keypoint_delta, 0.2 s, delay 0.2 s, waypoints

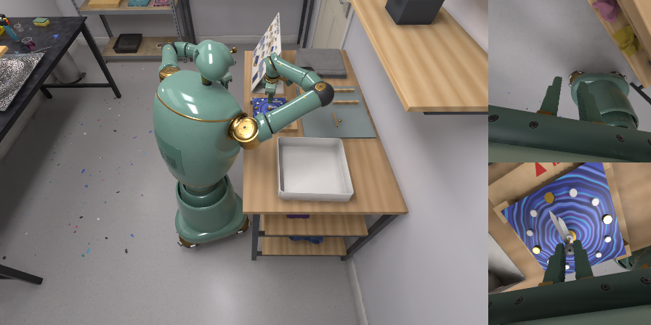R 120 879 1012, 1 100 1, -22 1 -98, 14. L -131 985 1238, -1 100 -1, 57 0 -82, 25. Base. Camera 1797, -1 82 58, 100 2 0

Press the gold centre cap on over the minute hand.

R500507501497501487503501513 L500500500500500500500500500 B500500500
